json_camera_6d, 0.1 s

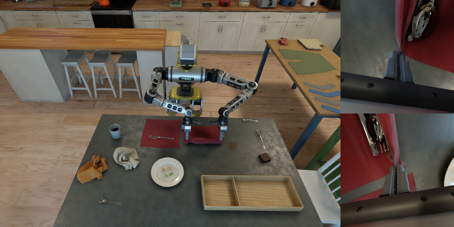R 126 183 1505, -1 94 33, -6 33 -94, 2. L 378 186 1490, -2 94 33, 6 -33 94, 3. Base. Camera 1210, -1 -73 -68
{"right": {"position": [0.126, 0.183, 1.505], "rotation": [0.998, 0.032, -0.054, -0.061, 0.333, -0.941], "gripper": 0.002}, "left": {"position": [0.378, 0.186, 1.490], "rotation": [-0.998, -0.036, 0.053, 0.062, -0.333, 0.941], "gripper": 0.003}, "base": [0.000, 0.000, 0.000]}

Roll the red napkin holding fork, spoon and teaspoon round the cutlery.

{"right": {"position": [0.127, 0.179, 1.512], "rotation": [0.998, 0.043, -0.052, -0.062, 0.284, -0.957], "gripper": 0.004}, "left": {"position": [0.379, 0.183, 1.497], "rotation": [-0.998, -0.033, 0.056, 0.063, -0.283, 0.957], "gripper": 0.004}, "base": [0.000, 0.000, 0.000]}
